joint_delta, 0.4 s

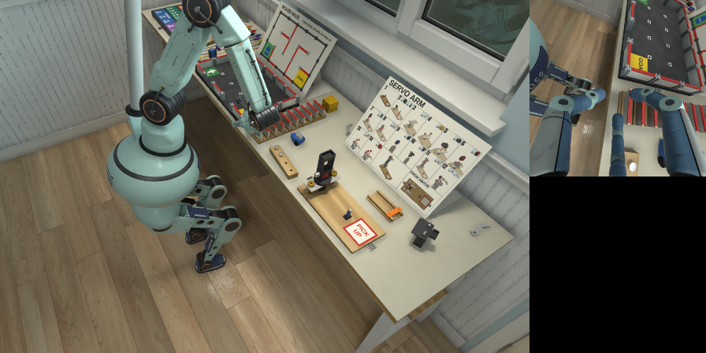R joints 43 13 134 45 69 -70, 240 -54 854, 6 72 -69, 99 -13 -5, 42, tips 0 -29 147, 25 15 147, -25 15 146. Torso joints 145. Base. Camera -144 -1023 1734, 28 60 -75, 91 -41 2

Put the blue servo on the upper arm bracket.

R381466514315563408500t500500500i500500500m500500501
